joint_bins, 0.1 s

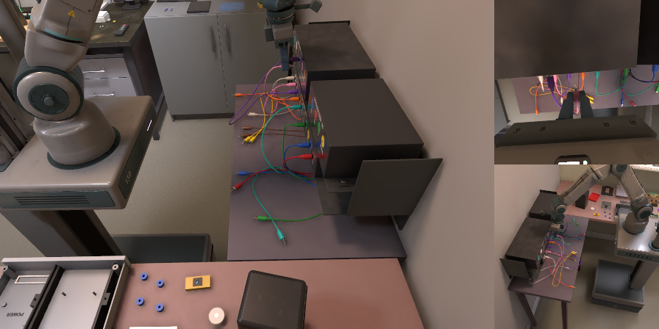R joints -22 32 9 96 -11 47 -144, 553 257 1029, 12 0 -99, 2 -100 0, 11. Torso joints 580. Base. Camera 476 -540 1427, -4 71 -70, 100 1 -4

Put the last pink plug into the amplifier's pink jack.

128 130 128 124 128 129 127 0 128 128 128 128
